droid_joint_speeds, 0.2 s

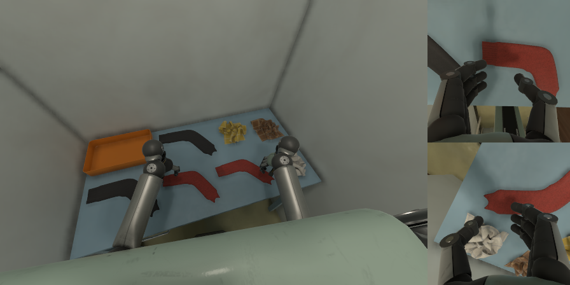R joints -3 7 6 104 32 -103 -87, 424 -356 888, 1 -1 -100, 64 77 0, 50, tips 0 -38 145, 23 30 146, 0 30 146, -23 30 146. L joints 5 4 -18 100 21 -105 91, 473 166 901, 0 1 -100, 7 -100 -1, 50, tips 0 38 145, 23 -30 147, 0 -30 147, -23 -30 147. Torso joints 908. Base. Head -9 54. Camera 126 -12 1624, 57 -9 -81, -15 -99 0

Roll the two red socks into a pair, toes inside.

[0.00, -0.02, 0.02, -0.03, 0.00, 0.04, -0.02, 0.65, 0.000, 0.007, -0.004, 0.000, -0.020, -0.005, 0.000, -0.020, -0.005, 0.000, -0.020, -0.005, 0.23, -0.15, -0.44, -0.28, 0.09, 0.04, 0.40, 0.66, 0.000, -0.011, -0.005, 0.000, 0.020, -0.005, 0.000, 0.020, -0.005, 0.000, 0.020, -0.005, 0.000, 0.000, 0.000, 0.00, 0.00, 0.00]
